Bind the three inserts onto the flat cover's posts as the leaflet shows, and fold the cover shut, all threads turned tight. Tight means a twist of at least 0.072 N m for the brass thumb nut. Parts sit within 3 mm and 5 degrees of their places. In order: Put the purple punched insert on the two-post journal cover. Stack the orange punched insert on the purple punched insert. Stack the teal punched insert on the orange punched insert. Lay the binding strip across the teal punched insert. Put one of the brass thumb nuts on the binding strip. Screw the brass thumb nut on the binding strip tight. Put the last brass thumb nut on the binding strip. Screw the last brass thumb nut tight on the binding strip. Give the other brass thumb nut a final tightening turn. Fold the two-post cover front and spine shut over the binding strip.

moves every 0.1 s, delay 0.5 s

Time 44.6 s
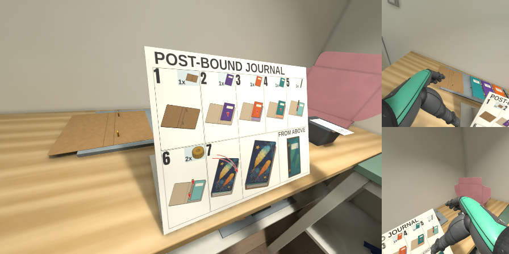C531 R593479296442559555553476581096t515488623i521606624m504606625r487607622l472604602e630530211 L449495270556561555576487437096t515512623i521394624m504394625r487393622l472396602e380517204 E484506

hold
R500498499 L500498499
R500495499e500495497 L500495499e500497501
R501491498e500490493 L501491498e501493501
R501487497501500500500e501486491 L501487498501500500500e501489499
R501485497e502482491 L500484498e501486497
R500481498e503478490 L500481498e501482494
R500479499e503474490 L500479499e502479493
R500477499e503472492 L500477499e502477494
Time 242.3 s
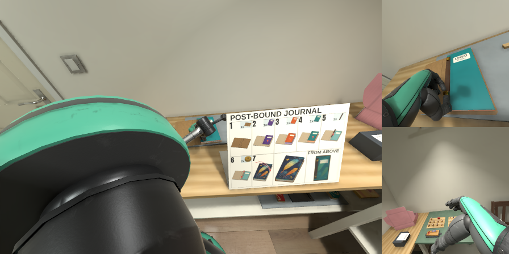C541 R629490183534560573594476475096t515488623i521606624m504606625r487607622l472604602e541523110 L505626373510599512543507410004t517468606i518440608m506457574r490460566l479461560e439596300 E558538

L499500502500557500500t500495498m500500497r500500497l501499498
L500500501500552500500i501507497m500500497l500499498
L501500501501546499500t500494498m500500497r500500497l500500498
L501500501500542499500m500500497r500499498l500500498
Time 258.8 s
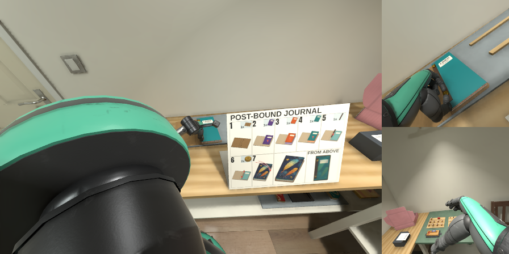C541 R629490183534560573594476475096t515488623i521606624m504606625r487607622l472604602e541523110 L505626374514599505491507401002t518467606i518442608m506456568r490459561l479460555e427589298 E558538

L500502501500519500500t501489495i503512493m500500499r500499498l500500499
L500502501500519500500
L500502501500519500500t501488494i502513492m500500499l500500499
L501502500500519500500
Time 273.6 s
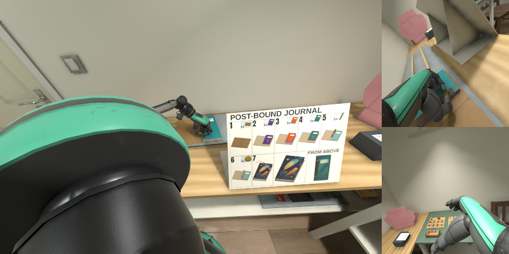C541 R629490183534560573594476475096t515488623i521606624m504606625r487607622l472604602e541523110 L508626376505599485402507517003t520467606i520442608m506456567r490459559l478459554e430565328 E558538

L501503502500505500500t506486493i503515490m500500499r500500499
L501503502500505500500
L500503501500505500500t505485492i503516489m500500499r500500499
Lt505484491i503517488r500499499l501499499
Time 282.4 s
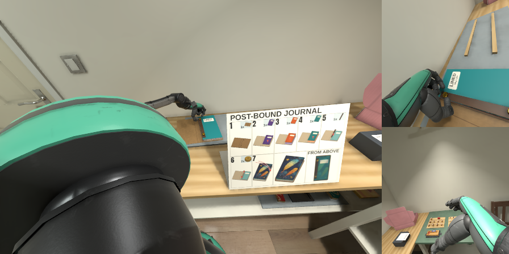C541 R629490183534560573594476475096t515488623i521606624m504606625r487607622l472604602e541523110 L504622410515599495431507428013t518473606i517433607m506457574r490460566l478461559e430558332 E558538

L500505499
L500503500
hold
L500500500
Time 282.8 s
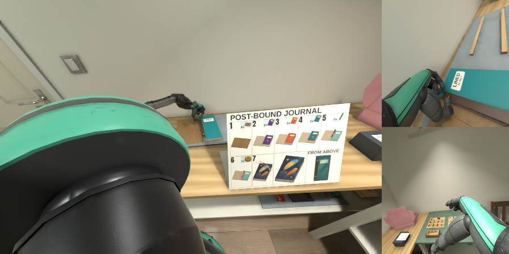C541 R629490183534560573594476475096t515488623i521606624m504606625r487607622l472604602e541523110 L504624412515599496434507425013t518473606i517433607m506457574r490460566l478461559e431559332 E558538

hold
hold
hold
hold
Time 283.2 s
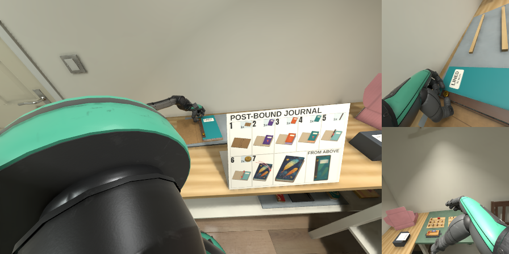C541 R629490183534560573594476475096t515488623i521606624m504606625r487607622l472604602e541523110 L504626412515599496434507425013t518473606i517433607m506457574r490460566l478461559e431559332 E558538

Lt500495500i501505500
L499500500
L499500500500499500500
Li500505500
L500500500500501500500i500505500
Lt499498500
L500500500500503500500t500497500i501505500
L499500500500506500500t500496500i500499500
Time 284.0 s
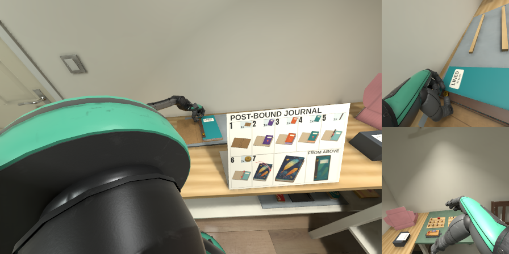C541 R629490183534560573594476475096t515488623i521606624m504606625r487607622l472604602e541523110 L504626412515599496434507425007t518469607i518437608m506457574r490460566l478461559e431559332 E558538

L500500499500509500500t500501499i500501499
L500501499500510500500t500497498i501504497m500500499r500500499
L500501500500510500500t500498498m500500498r500500498l501500499
L500501500500509500500t500497499i501505498m500500497r500500497l501500498
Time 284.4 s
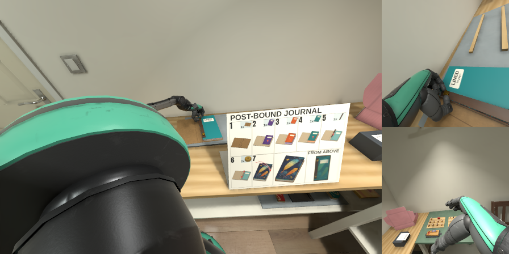C541 R629490183534560573594476475096t515488623i521606624m504606625r487607622l472604602e541523110 L504626412515599496434507426003t518467607i518441608m506457574r490460566l478461559e431559332 E558538

L500501500500509501500t500496498i501506498m500500497
L500501499500509501500t500495498m500500497r500499498l500500498
L500501499500510500500i501507497r500499498l500500498
L501501499500510500500t500494497i501508496m500500498r500499498
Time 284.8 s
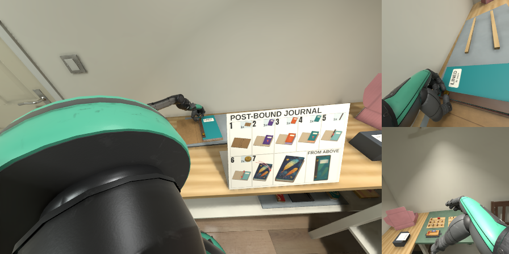C541 R629490183534560573594476475096t515488623i521606624m504606625r487607622l472604602e541523110 L504626412514599494424507435002t518466606i518441608m506457574r490460566l478461559e434562332 E558538

L501501500500507500500t500493497i501509496l500499498
Lt500492496m500500498r500500499
L500501499500501500500i502509495r500500499
Lt500491495i502510494r500500499
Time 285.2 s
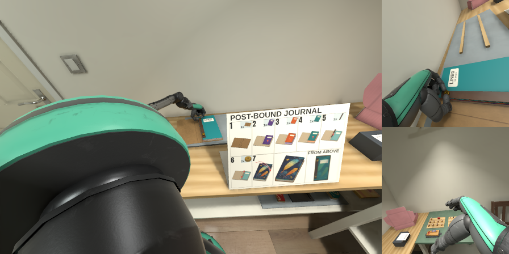C541 R629490183534560573594476475096t515488623i521606624m504606625r487607622l472604602e541523110 L504626412513599492416507446002t518466606i519441608m506457570r490459563l479460557e437564334 E558538

hold
Lt499489495i502511494m500499499r500499499l500500499
L500501500500503500500
L500502500500507500500t500488494i503512493m500499498r500499498
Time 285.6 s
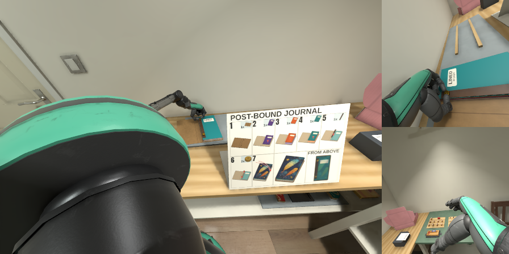C541 R629490183534560573594476475096t515488623i521606624m504606625r487607622l472604602e541523110 L504626412512599491412507453002t519466606i518442608m507457568r490459561l478460555e440565334 E558538

L500502500500509500500
L501501500500510500500t499487493i502514492l500499499
L501501500500510500500
L500501500500510500500t500486492i497514491m500500499r499500499
L500502501500509501500
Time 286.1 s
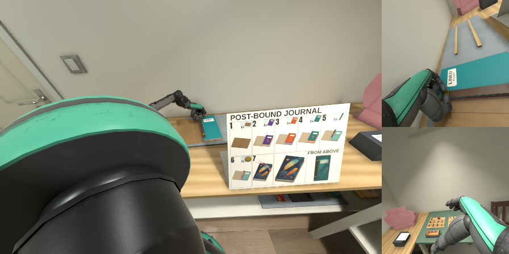C541 R629490183534560573594476475096t515488623i521606624m504606625r487607622l472604602e541523110 L504626412512599491411507455002t519466606i518442608m507456567r490458560l478460554e440565335 E558538

L500502501500509501500t503485491i501516489m500500499r500500499l501500499
hold
L499501502500502500500t503483490m500500499r500499499
hold
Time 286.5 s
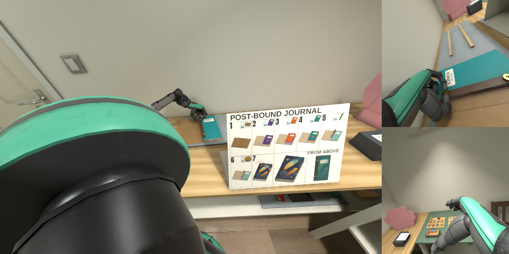C541 R629490183534560573594476475096t515488623i521606624m504606625r487607622l472604602e541523110 L505626412511599489405507470002t517466606i521442609m507455565r490458558l478459553e447566337 E558538

hold
L500500501500500500500
hold
hold
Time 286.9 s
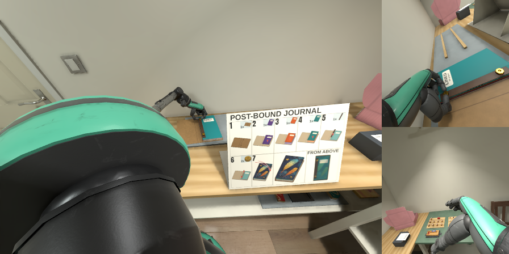C541 R629490183534560573594476475096t515488623i521606624m504606625r487607622l472604602e541523110 L505626412509599488402507480003t517466606i518442608m507455564r490458557l479459552e451566339 E558538

Lm500499499r500500499l500499499
L500500500500500500500
hold
hold
hold
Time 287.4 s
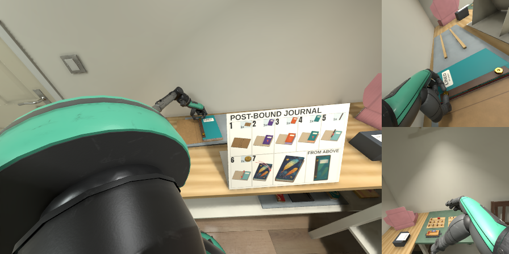C541 R629490183534560573594476475096t515488623i521606624m504606625r487607622l472604602e541523110 L505626412509599487402507481003t517466606i518442609m507455564r490457557l479459552e451566339 E558538

hold
Lt502491496i502509495
Lt501500500i500501500
Lt500501500i500499500
Lt500502500i500498500
Lt500503501i500497500
Lt500504500i499494500m500500501r500500501l500501501
Lm500501505r500502503l500502503
Lt500501499i499497499m500502507r500503504l501503504
Lm500502507r500501505l500501504
Lm500500506r500501503
